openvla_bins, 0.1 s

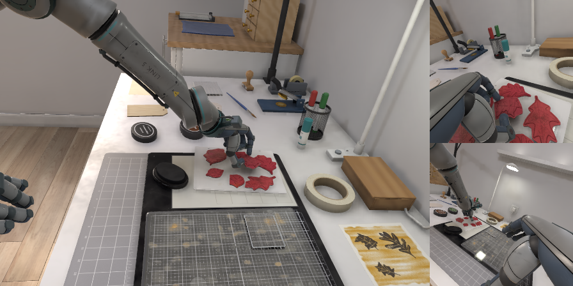R -244 68 293, 10 50 86, 92 -38 12, 93, tips 15 -10 122, 21 103 119, 4 105 123, -13 105 119, -28 101 98. L 79 45 775, 30 88 37, -50 47 -72, 10, tips 17 -26 104, 17 -69 105, 7 -33 74, -8 -29 67, -17 -31 59. Camera 478, 9 -84 -54

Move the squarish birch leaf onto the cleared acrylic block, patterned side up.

128 128 128 128 128 128 255 128 128 128 128 128 128 128 128 128 128 128 128 128 128 128 128 128 128 128 128 128 17 128 128 128 128 128 128 128 128 128 128 128 128 128 128 128
